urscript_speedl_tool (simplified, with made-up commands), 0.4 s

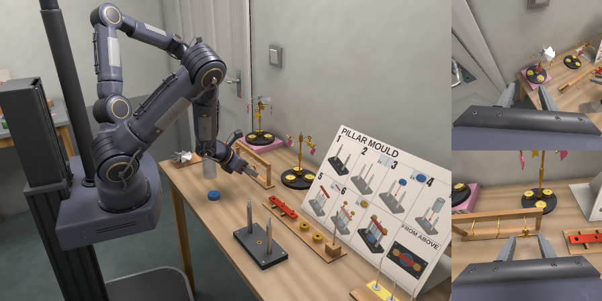R 54 626 1075, 65 68 34, 47 0 -88, 46. L -77 391 1523, 74 66 -10, -14 0 -99, 50. Camera 699, -3 45 89, 100 6 0

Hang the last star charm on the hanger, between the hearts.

right: speedl(in_tool([0.010, -0.001, 0.039, 0.00, 0.00, 0.00]), a=5)
right: rq_move(148)
left: speedl(in_tool([0.000, 0.000, 0.000, 0.00, 0.00, 0.00]), a=5)
left: rq_move(139)
